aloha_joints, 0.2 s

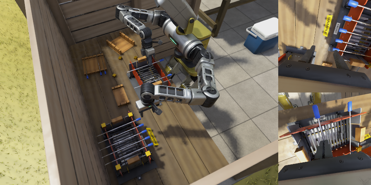R joints 103 29 -85 129 -78 74 -75, 281 3 178, 2 31 -95, 5 95 31, 4. L joints 109 57 -95 86 -81 101 -63, 475 337 207, 0 0 -100, 100 -5 0, 60. Torso joints 327. Base. Camera 688 748 1096, -22 -51 -83, -90 44 -4
[1.895, 0.992, -1.656, 1.507, -1.409, 1.768, -1.098, 0.55, 1.802, 0.502, -1.485, 2.251, -1.368, 1.289, -1.317, 0.03, 0.327, 0.000, 0.000, 0.000]

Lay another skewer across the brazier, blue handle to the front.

[1.895, 0.992, -1.656, 1.507, -1.409, 1.768, -1.098, 0.55, 1.792, 0.501, -1.496, 2.248, -1.385, 1.284, -1.320, 0.00, 0.327, 0.000, 0.000, 0.000]
